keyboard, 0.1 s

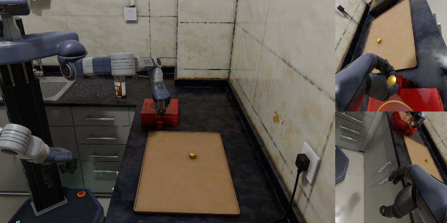R -349 593 707, 0 100 0, 54 0 84, 63, tips 15 8 124, 24 85 125, 7 85 125, -10 40 66, -21 39 60. L -41 597 1189, 0 100 0, -38 0 92, 16, tips 16 -31 124, 23 -63 125, 5 -62 125, -10 -43 56, -22 -42 51. Base. Camera 684, 0 45 89, 100 0 0

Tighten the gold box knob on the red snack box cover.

L> q1 x13 thumb 1 13 4 index 2 -6 2 middle -1 -6 3
